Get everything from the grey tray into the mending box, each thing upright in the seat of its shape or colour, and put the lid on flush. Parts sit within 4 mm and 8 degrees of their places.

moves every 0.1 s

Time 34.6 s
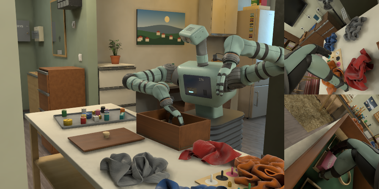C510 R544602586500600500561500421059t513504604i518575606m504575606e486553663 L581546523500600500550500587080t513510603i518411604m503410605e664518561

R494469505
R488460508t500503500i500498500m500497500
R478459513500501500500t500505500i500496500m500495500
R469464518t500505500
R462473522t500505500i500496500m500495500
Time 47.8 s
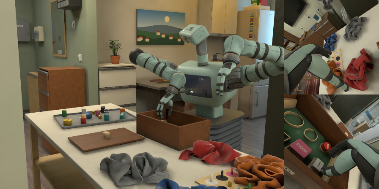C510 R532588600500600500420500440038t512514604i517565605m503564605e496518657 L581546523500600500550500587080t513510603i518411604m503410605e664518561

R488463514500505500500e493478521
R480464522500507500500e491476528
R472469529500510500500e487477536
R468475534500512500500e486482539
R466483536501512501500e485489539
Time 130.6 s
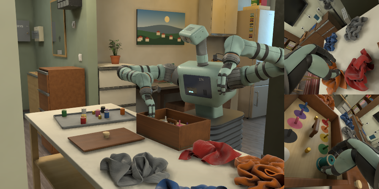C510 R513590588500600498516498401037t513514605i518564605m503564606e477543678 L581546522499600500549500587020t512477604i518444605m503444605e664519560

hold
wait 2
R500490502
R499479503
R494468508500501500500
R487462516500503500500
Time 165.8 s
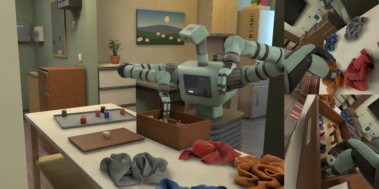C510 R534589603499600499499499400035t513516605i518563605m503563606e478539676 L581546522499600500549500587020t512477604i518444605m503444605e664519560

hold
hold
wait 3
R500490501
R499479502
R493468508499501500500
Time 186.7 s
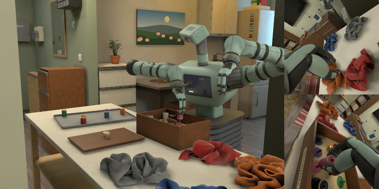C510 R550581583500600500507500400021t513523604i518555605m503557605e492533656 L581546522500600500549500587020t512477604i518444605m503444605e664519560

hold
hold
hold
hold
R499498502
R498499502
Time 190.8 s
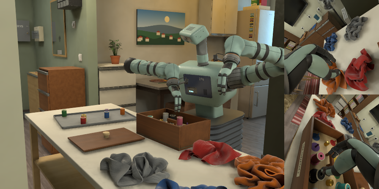C510 R543578589499600500502500400039t513514605i518565606m503565605e488531661 L581546522499600500549500587020t512477604i518444605m503444605e664519560

R462482534500508500500
R459489537500509500500t500499500m500501500
R459494538501509500500
R459496538501509500500
R459497537501509500500
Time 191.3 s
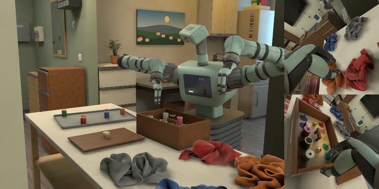C510 R521573609500600499486499401041t513512605i518566605m504566605e476526687 L581546522499600500549500587020t512477604i518444605m503444605e664519561

R459498537501509500500
R459499538501510500500
R458499539501510500500
R458499538501509501500
R459499538501509501500
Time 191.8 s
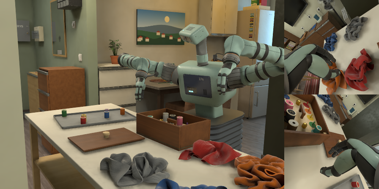C510 R499573630500600499469499405041t513512605i518566605m504566605e475526718 L581546522499600500549500587020t512477604i518444605m503444605e664519561

R459500538501510500500
R459500537501510500500
R459500537501509500500
R459501537500509500500
R460502536500509501500
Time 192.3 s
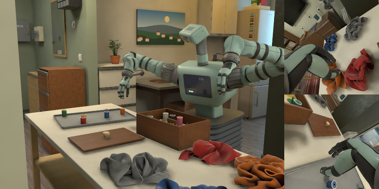C510 R476574650500600499452500412041t513512605i518566605m504566605e485524744 L581546522499600500549500587020t512477604i518444605m503444605e664519560

R460505536501509501500
R460508536501509500500
R461513535500509500500
R463518534500509501500
R469525529500508501500
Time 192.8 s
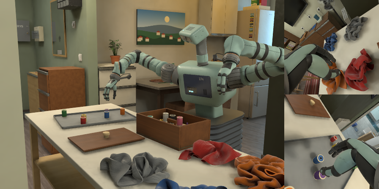C510 R455582670500600500438500421041t513512605i518566605m504566605e495522755 L581546522499600500549500587020t512477604i518444605m503444605e664519560

R476530523500506500500
R486528514
R495521506501501501500
R500510502
hold
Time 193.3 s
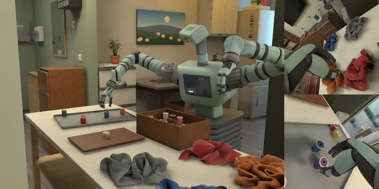C510 R449594675500600500435500424041t513512605i518566605m504566605e494523755 L581546522500600500549500587020t512477604i518444605m503444605e664519560

hold
hold
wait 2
R501499500
R502499499
hold
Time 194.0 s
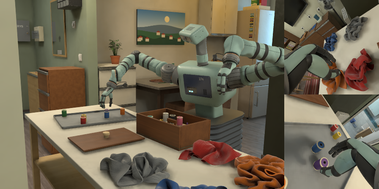C510 R449594674500600500435500424041t513512605i518566605m504566605e494523755 L581546522500600500549500587020t512477604i518444605m503444605e664519560

R501498500
hold
hold
R501503501499501500500
R501508501
R501511501
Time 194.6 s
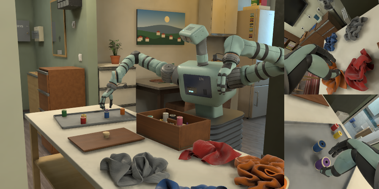C510 R450597674500600500434500424041t513512605i518566605m504566605e493524755 L581546522500600500549500587020t512477604i518444605m503444605e664519560

R500512500t500503500i500497500m500497500
R500510501t500505500i500495500m500495500
R501507501t500505500i500495500m500495500
Rt500505500i500494500m500495500
Rt500504500i500494500m500495500
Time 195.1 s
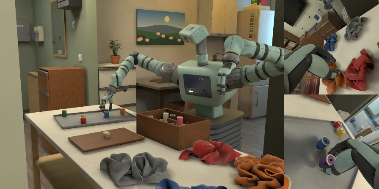C510 R449601674500600500434500425029t513518605i518559606m504560605e492525753 L581546522500600500549500587020t512477604i518444605m503444605e664519560

Rt500504500i500494500m500495500
R501499500t500504500i500494500m500495500
Rt499500500i500499500m500495500
Rt500502500i500498500m499500500
R501497501t500507498i500495498m500499499
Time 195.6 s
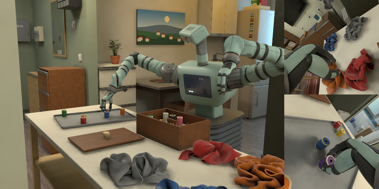C510 R450601674500600500434500424024t513519605i518555606m503556606e492525753 L581546522500600500549500587020t512477604i518444605m503444605e664519560

R501490501t501513497i499492498m500498499
R502480499t501515496i499491497m500496498
R507468495500499500500m500495498
R511459491500498500500i500490497
R518458484500496500500
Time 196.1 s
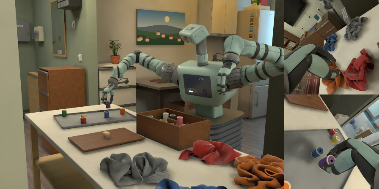C510 R453586671500600500436500423021t513521604i518554605m503556605e494522755 L581546522500600500549500587020t512477604i518444605m503444605e664519560

R525460478500494500500
R530466473500494500500
R534472470500493500500
R536478468500492499500
R537482467500492499500
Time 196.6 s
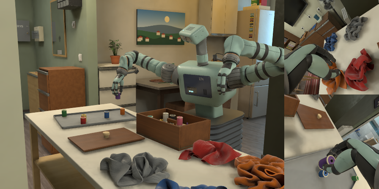C510 R470571655500600500447500415021t513521604i518554605m503556605e490523750 L581546522500600500549500587020t512477604i518444605m503444605e664519560

R538485466500492500500e479503470
R539488466499492500500e481499465
R540491465499492500500
R539493465500492499500
R539494465500492499500
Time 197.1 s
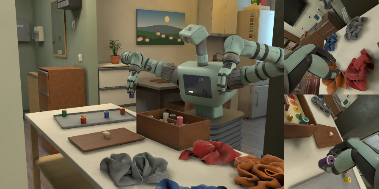C510 R491566634500600501460501408021t513521604i518554605m503556605e479523730 L581546522500600500549500587020t512477604i518444605m503444605e664520560

R540496465499491500500
R540498466499491500500
R539498466499492500500
R539498465499492499500
R540498465499492499500
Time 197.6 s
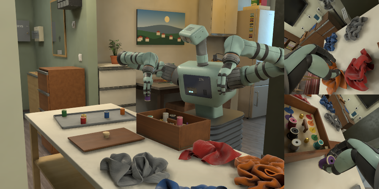C510 R513565614500600500475500403021t513521604i518554605m503556605e475523701 L581546522500600500549500587020t512477604i518444605m503444605e664520560

R540499465499492500500
R539499466499492500500
R539499466499491499500
R538500466499491499500
R538502466499492500500
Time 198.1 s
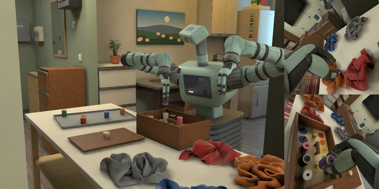C510 R535566594500600501491501400021t513521604i518554605m503556605e483523673 L581546522500600500549500587020t512477604i518444605m503444605e664520560

R538504466499492500500
R538508466499492499500
R536513467499492499500
R531520471498493500500
R525525477498495500500
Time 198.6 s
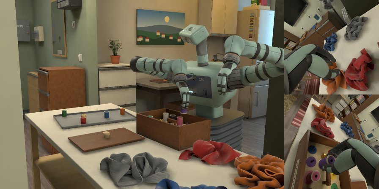C510 R554574576500600501505501400021t513521604i518554605m503556605e497528652 L581546522499600500549500587020t512477604i518444605m503444605e664519560

R515524487499497499500
R505519495
R500510500
hold
R500499501499500500500
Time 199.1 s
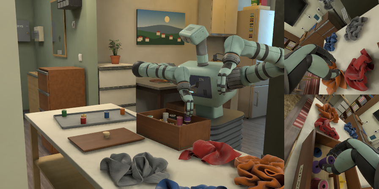C510 R557581573500600500507500400021t513521604i518554605m503556605e500535647 L581546522499600500549500587020t512477604i518444605m503444605e664519560

R500498501
hold
R500500502499500500500
R500502503
R500503503
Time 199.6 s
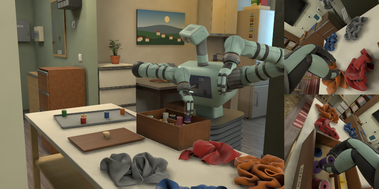C510 R557582573500600499507499400021t513521604i518554605m503556605e500535648 L581546522499600500549500587020t512477604i518444605m503444605e664519560

R500505502
R500507502
R500509502
R500509501
R500509501
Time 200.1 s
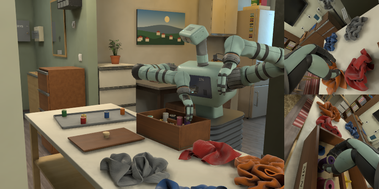C510 R557587573500600499507499400021t513521604i518554605m503556605e500538647 L581546522499600500549500587020t512477604i518444605m503444605e664519560

R500507502
R500504502
hold
R500499501
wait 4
R500498502
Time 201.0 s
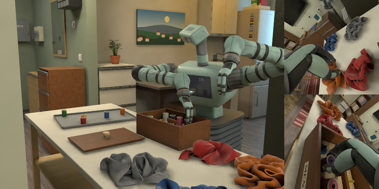C510 R557590573500600499507499400021t513521604i518553605m503556605e500540647 L581546522499600500549500587020t512477604i518444605m503444605e664519560

R499498503
hold
Rt500514496i499491497m501494498
hold
hold
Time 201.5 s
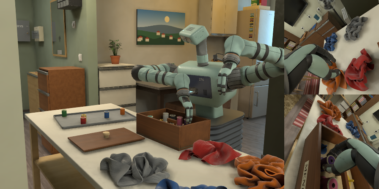C510 R557590574500600499507499400021t513521604i518554605m504556605e499540648 L581546522499600500549500587020t512477604i518444605m503444605e664519560

Rt500507499i499495499m500497499
Rt501500500i501500500m499500500
Rt500499500i500501500m500501500
Rt500499500i500502500m500502500
Rt500498500i500502500m500502500
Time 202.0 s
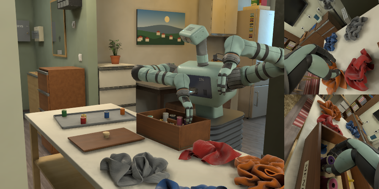C510 R557589574500600499507499400025t513519604i518556606m503558605e499540648 L581546522499600500549500587020t512477604i518444605m503444605e664519560

Rt500498500i500503500m500503500
Rt500494500i500509500m500506500
Rt500496500i500507500
Ri499505500
hold
Rm500501500
hold
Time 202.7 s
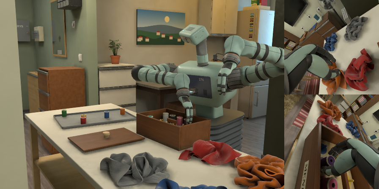C510 R557590574500600499507499400037t513514604i517564606m503564605e499540648 L581546522499600500549500587020t512477604i518444605m503444605e664519560

hold
hold
R500490501
R499481502
R493471508
R484466515t500498500i500502500m500502500
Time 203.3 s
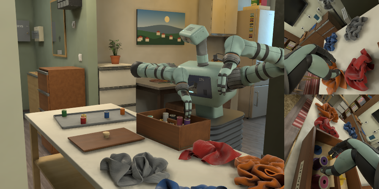C510 R554580576500600499507499400037t513514604i517564606m503564605e498535649 L581546522499600500549500587020t512477604i518444605m503444605e664519560

R474471523
R465479530500501500500
R460486533
R459491534
R459495534501501501500
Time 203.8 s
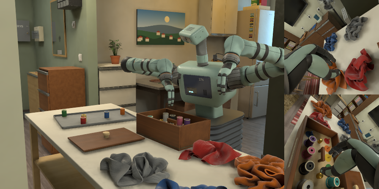C510 R535572592500600498506498400041t513513604i518566606m503566605e483530668 L581546522499600500549500587020t512477604i518444605m503444605e664519560

R459497534
R459498535501501500500
R459498535
R458499535501501500500
R458500534
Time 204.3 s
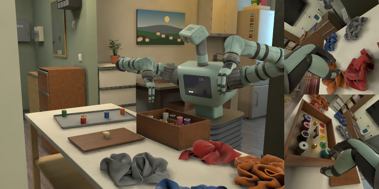C510 R512571610500600499504499400041t513513604i518566606m503566605e474531696 L581546522499600500549500587020t512477604i518444605m503444605e664520560

R459500534501501500500
R459499535
R459499535501501501500
R459499534
R459500533501501500500
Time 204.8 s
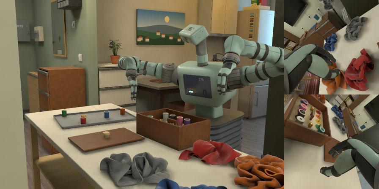C510 R490572629500600499503499400041t513513604i518566606m503566605e475532723 L581546522499600500549500587020t512477604i518444605m503444605e664520560

R460502534501502500500
R460503534
R460504533
R460507532501501500500
R461511532
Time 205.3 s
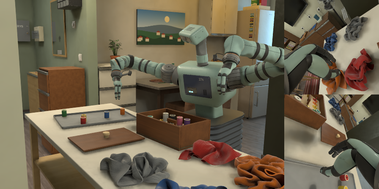C510 R467575647500600500500500400041t513513604i518566606m503566605e482530741 L581546522499600500549500587020t512477604i518444605m503444605e664520560

R463516532500501500500
R465521530
R471527524501501501500
R479531518
R488528510
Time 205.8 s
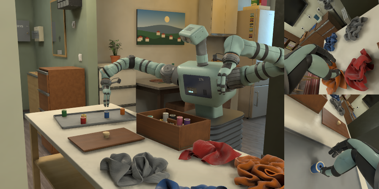C510 R451590661501600500499500400041t513513604i518566606m503566605e485531746 L581546522500600500549500587020t512477604i518444605m503444605e664520560

R496520505
R500509502
hold
hold
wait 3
R501499500
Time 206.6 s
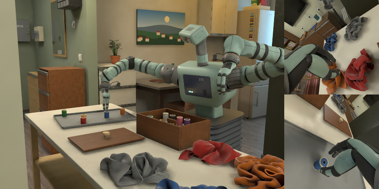C510 R451594661500600500499500400041t513513604i518566606m503566605e484533746 L581546522500600500549500587020t512477604i518444605m503444605e664520560

R502499500
R502498500
hold
hold
hold
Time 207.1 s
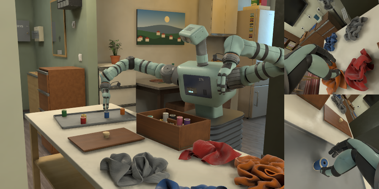C510 R451594661500600500499500400041t513513604i518566606m503566605e484533746 L581546522500600500549500587020t512477604i518444605m503444605e664520560

R501503501
R501508501499500500500
R501511501
R501513501t500503500i500497500m500497500e497503496
R501511501t500506500i500494500m500495500
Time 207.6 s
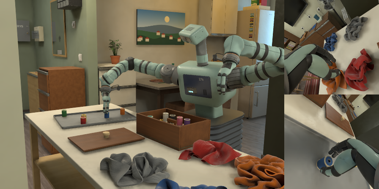C510 R451600661500600499499499400038t513514604i517564606m503565605e483534745 L581546522500600500549500587020t512477604i518444605m503444605e664519560

R501507501
Rt500505500i500494500m500495500
Rt500504500i500494500m500495500
Rt500504500i500494500m500495500
Rt500504500i500494500m500495500
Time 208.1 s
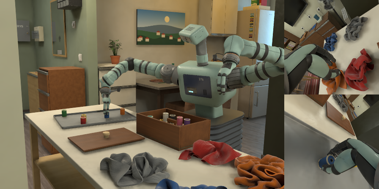C510 R451601661500600499499499400025t513519605i518556606m503557605e483534745 L581546522500600500549500587020t512477604i518444605m503444605e664519560

Rt500499500i500499500m500495500
Rt500503499i500496499m500499500
R501498500t500509498i500494498m500499499
R501490500t501515497i500491498m500498499
R503479499i500492498
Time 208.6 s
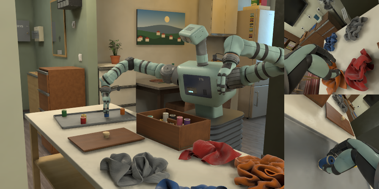C510 R451599661500600499499499400022t513521604i518554606m503556605e483534745 L581546522500600500549500587020t512477604i518444605m503444605e664519560

R507467496i499491498m501496499
R512460491i499491497
R520458485i499490497
R527460479t502514496m500495498
R532466474
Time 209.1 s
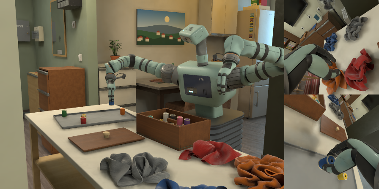C510 R461578652500600500499500400021t513521605i518554606m504556605e485529745 L581546522500600500549500587020t512477604i518444605m503444605e664519560

R535472471
R538478469
R540482468
R540485468e487500467
R541488467
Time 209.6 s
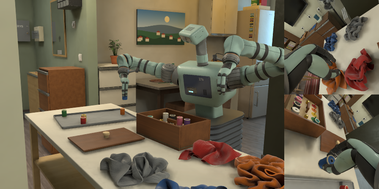C510 R482568634500600500499500400021t513521604i518554606m503556605e478529733 L581546522500600500549500587020t512477604i518444605m503444605e664519560

R541491467
R541493467
R542494467
R542496467
R541497467
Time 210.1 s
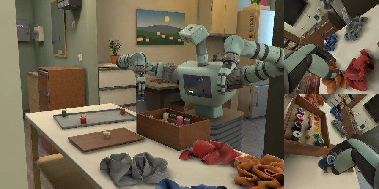C510 R505566615500600500499500400021t513521604i518554606m503556605e473529708 L581546522500600500549500587020t512477604i518444605m503444605e664519560

R542498467
R542498467
R541498467
R541499467
R541499467
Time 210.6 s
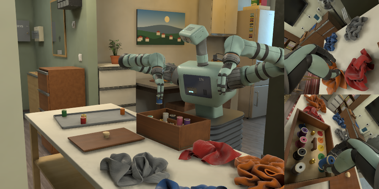C510 R527566595500600500499500400021t513521604i518554606m503556605e479526679 L581546522500600500549500587020t512477604i518444605m503444605e664519560

R540499467
R540500467
R540502468
R541504468
R540508468
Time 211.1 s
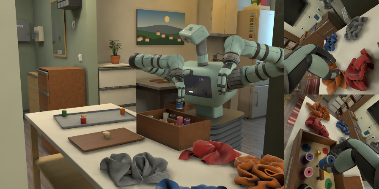C510 R550568576499600500499500400021t513521604i518554606m503556605e495524655 L581546522500600500549500587020t512477604i518444605m503444605e664519560

R538513469
R533520472499500499500
R527525478
R516524487
R506518495
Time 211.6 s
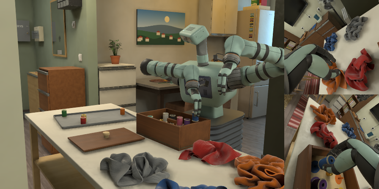C510 R565580564500600500499500400021t513521604i518554606m503556605e511531641 L581546522499600500549500587020t512477604i518444605m503444605e664519560

R500510500
Rt503514497
hold
hold
hold
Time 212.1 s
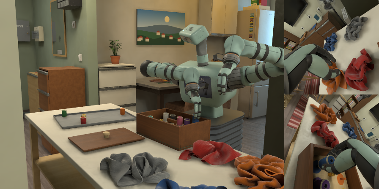C510 R565581563500600500499500400021t514521605i518554606m503556605e512533640 L581546522499600500549500587020t512477604i518444605m503444605e664519560

hold
R499498502
hold
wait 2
R500500502
R501502502
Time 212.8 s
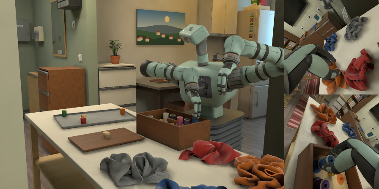C510 R564582564500600500499500400021t514521605i518554606m503556605e511534640 L581546522499600500549500587020t512477604i518444605m503444605e664519560

R500503502
R500505502
R500507502t501514496
R500509502
R500509502
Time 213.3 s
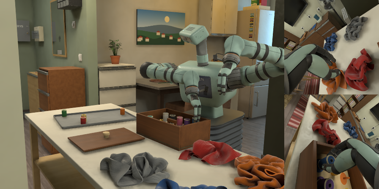C510 R564586564500600500499500400021t514521605i518554606m503556605e511536640 L581546522499600500549500587020t512477604i518444605m503444605e664519560

R500508501
R500506501
R500504502
R500501502
hold
